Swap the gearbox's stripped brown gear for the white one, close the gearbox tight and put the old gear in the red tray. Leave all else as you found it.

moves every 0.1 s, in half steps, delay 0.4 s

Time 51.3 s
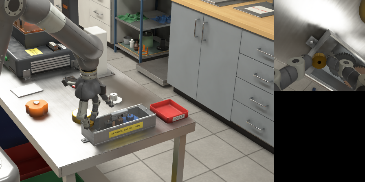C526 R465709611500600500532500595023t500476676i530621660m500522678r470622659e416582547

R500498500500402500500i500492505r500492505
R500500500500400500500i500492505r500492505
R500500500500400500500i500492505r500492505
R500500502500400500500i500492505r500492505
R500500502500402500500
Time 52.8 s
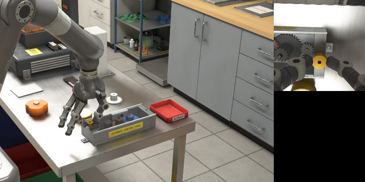C526 R465708611500600500415500447022t500476676i530598675m500522678r470598675e424583541

R500500500500502500500t500499500m500501500
R500500500500506500500t500498500m500502500
R500500500500512500500t500497500m500503500
R500500500500542500500t500497500m500503500
R500500500500576500500m500502500
R500500500500594500500t500498500i500510494r500510494
R500500500500600500500i500515491r500517490
R500500500500600500500i500516490r500520488
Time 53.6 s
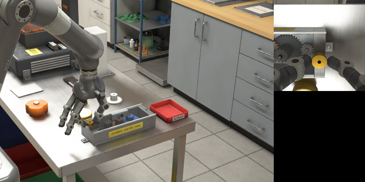C526 R465708611500600500413500451026t500474676i530598675m500524678r470597676e424583541

R500500500500598500500i500515490m500501500r500516489
R500500498500598500500i500512491r500511491
R500498498500600500500i500509493
R500498500500600500500i500505495r500509492
R500500500500600500500
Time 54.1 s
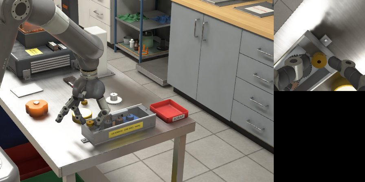C526 R465709611500600500406500533031t500472676i530611668m500526678r470612667e421582543

R500500500500598500500i500503497r500508493
R500500500500598500500r500503497
R500500500500598500500
R500500500500572500500
R500500500500532500500i500505496
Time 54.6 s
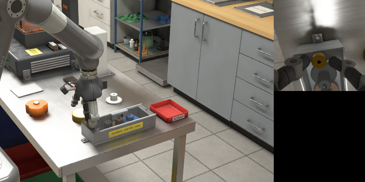C526 R465708611500600500464500593032t500471676i530621660m500527678r470620661e418582545

hold
Ri500503497
Rt500501500m500499500
Rt500505500m500495500
hold
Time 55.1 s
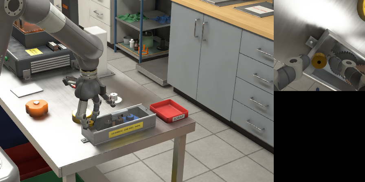C526 R465708611500600500542500591032t500471676i530622659m500527678r470625657e416582547

Rt500505500m500495500
Rt500501500m500495500
R500500500500496500500t500503499i500499501m500496499r500499501
R500500500500492500500t500506498i500495504m500492497r500495504
R500500500500466500500t500509497i500493506m500487495r500493506
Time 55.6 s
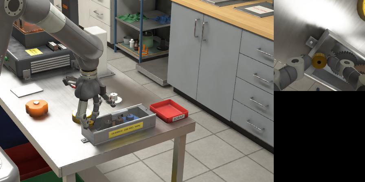C526 R465708611500600500542500591025t500475676i530625657m500523678r470625657e416582547

R500500500500428500500t500509497i500493506r500493506
R500500500500406500500t500510497i500492506m500487496r500492506
R500498500500402500500i500492506r500492506
R500498500500402500500i500492506r500492506
R500500500500400500500i500492505m500487495r500492505
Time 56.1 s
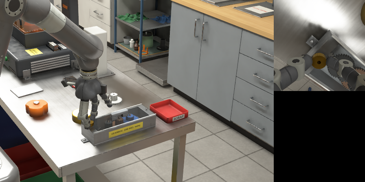C526 R465709611500600500523500597022t500476676i530620661m500521678r470620661e416582547

R500500500500400500500i500492505r500492505
R500500500500400500500i500492505r500492505
R500500500500400500500i500492505r500492505
R500498500500402500500i500493504r500492504
R500498500500402500500
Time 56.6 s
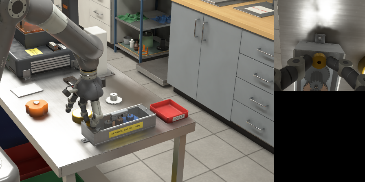C526 R465708611500600500434500576022t500476676i530608669m500521678r470608669e419582545

R500500500500400500500
R500500502500400500500i500498501r500497501
R500500502500420500500
R500500500500460500500
hold
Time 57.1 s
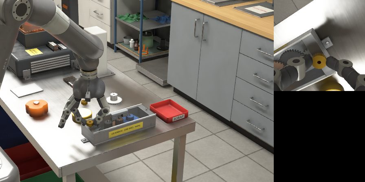C526 R465708610500600500400500500022t500476676i530599675m500521678r470598675e422582542

hold
Rt500507498m500489497
R500500500500504500500t500503499m500496499
R500500500500508500500t500499500m500501500
R500500500500516500500t500498500m500502500
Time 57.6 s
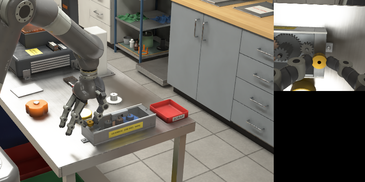C526 R465708611500600500416500446022t500476676i530598676m500521678r470595676e424583541

R500500500500548500500t500497500m500503500
R500500500500582500500t500496500m500503500
R498500500500596500500i500502499r500502499
R500500500500600500500i500514492r500515492
R500500500500600500500i500520487r500517491
